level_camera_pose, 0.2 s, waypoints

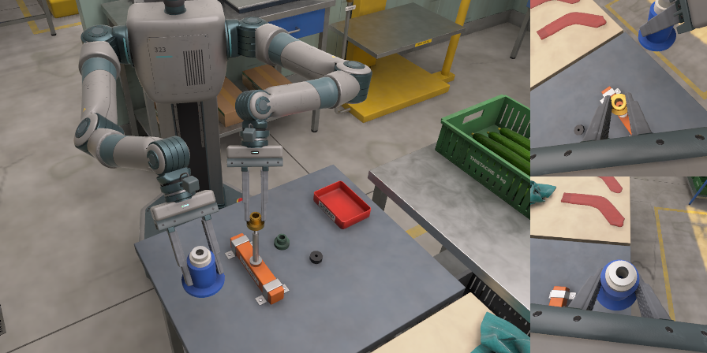R -123 827 625, 28 78 -57, -90 0 -44, 57. L -16 831 799, 2 82 -57, -100 0 -3, 27. Base. Camera 1049, 1 66 75, 100 -1 0
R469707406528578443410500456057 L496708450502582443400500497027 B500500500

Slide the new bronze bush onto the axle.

R469707406528578443410500456048 L496716450502582443400500497018 B499500500
